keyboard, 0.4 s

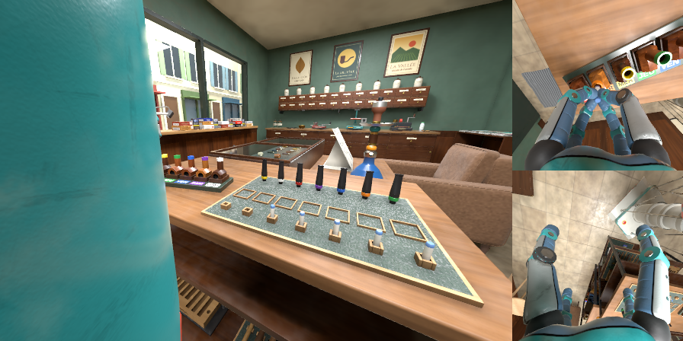R 382 -63 -209, -1 100 0, -53 -1 85, 126, tips 0 -73 123, 72 0 123, 0 72 123, -72 0 123. L -378 84 607, 1 100 0, 100 -1 7, 4, tips 0 9 123, 9 0 123, 0 -9 123, -9 0 123. Base. Head 58 16. Camera 1065, 0 28 96, 100 0 0

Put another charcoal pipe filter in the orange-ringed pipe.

L> f12 x4
